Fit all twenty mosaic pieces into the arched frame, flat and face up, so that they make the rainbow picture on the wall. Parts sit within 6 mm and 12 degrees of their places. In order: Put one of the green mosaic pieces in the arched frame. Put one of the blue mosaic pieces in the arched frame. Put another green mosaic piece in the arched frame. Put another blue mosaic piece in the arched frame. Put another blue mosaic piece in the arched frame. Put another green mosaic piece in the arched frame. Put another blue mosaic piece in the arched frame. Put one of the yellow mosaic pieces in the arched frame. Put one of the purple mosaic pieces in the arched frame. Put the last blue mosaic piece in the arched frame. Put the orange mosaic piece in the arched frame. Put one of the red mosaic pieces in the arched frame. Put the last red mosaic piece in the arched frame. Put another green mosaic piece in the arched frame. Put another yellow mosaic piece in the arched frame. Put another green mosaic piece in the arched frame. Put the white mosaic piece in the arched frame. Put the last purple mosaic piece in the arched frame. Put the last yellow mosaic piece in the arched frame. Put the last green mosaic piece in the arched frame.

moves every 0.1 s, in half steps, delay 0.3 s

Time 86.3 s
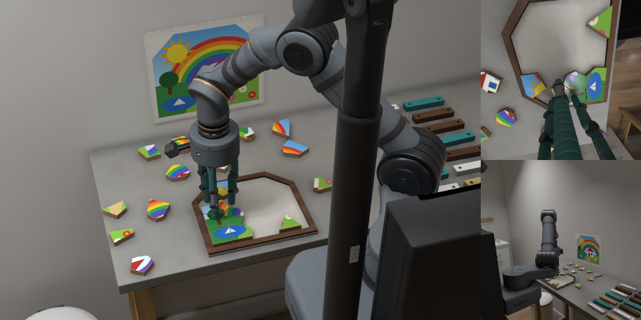C540 R484779550499600500579501438046e527669530

R493460517503496500500
R483466539504494502500
R471480565508488506500
R464492587511484506500
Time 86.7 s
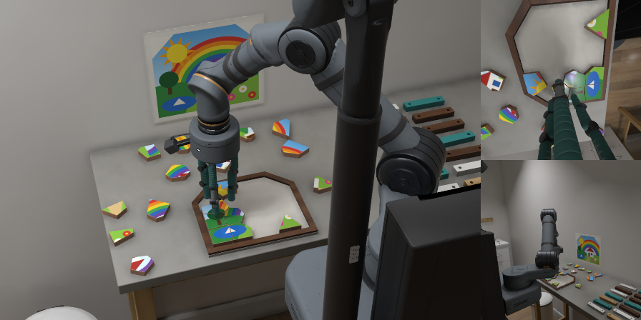C540 R484775551499600501579501439043e529668530

R457498603515480508500e480532538
R453502613515478508500e481538543
R454502617516478510500
R452502616516478510500
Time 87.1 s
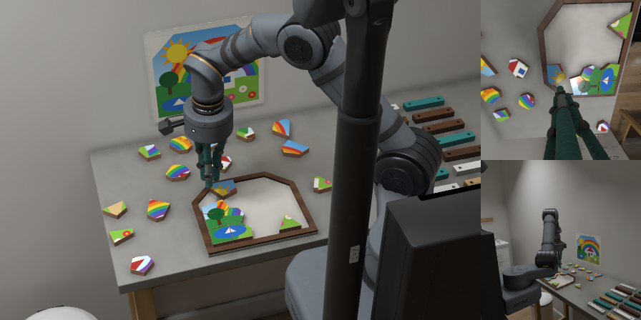C540 R478770564496600506584507446009e527668534

R451506614518478508500
R454514609518480508500
R459524596518484508500
R469526577515486505500
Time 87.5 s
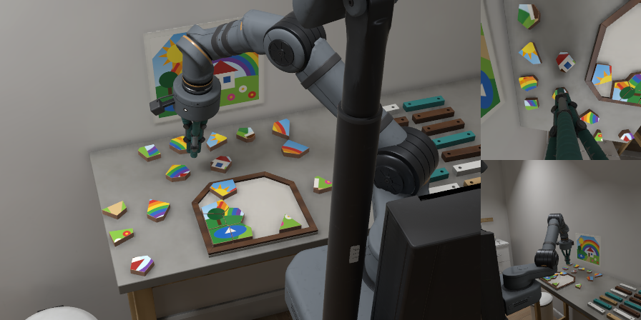C540 R470770585489598514590516459004e522677544

R478522551511490504500
R487514527
R494506511
hold
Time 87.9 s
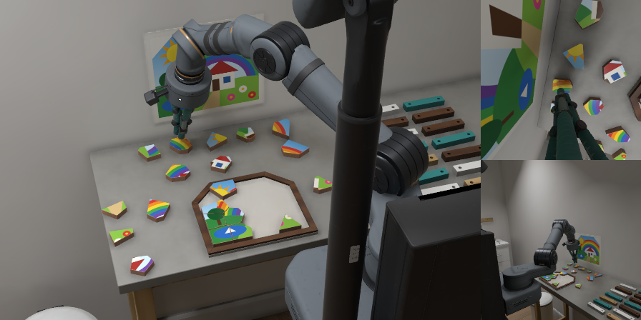C540 R461774609482596524594523476004e516688553

R500500500501500502500
hold
R500500500
R500506500
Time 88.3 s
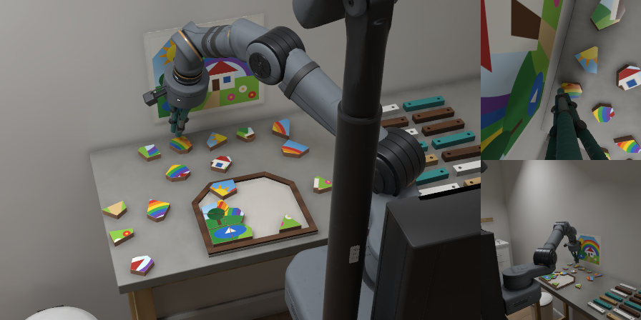C540 R459776612481595526594525478004e515691554

R500514500
R500518500
R499516498
R499512498
